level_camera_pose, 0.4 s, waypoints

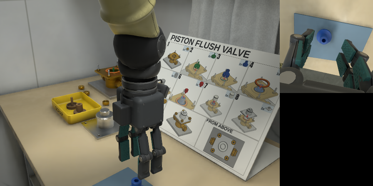R -1 335 471, 0 100 0, 57 0 -82, 57. Camera 437, 0 38 92, 100 0 0
R500584368500600500557500418057

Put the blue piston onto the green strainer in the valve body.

R498597368500600500557500418032
